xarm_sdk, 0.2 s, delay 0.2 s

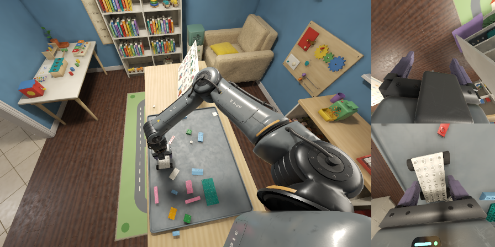R 458 -202 50, 0 0 -100, -73 -68 0, 72. L 207 611 98, 0 0 -100, 0 -100 0, 94. Base. Head -55 58. Camera 200 -57 832, 31 -44 -85, -82 -58 0
right.set_servo_cartesian([457.7, -201.8, 49.5, -179.9, -0.1, -47.3])
right.set_gripper_position(647)
left.set_servo_cartesian([206.6, 611.0, 97.7, 180.0, 0.0, 0.0])
left.set_gripper_position(850)
base.move(0.0, 0.0, 0.0)
head.move(-54.9, 57.7)

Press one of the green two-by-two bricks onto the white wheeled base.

right.set_servo_cartesian([452.2, -271.6, 65.3, -180.2, -0.2, -55.0])
right.set_gripper_position(430)
left.set_servo_cartesian([206.6, 610.8, 97.6, 180.0, 0.0, 0.0])
base.move(-0.1, -0.1, 0.0)
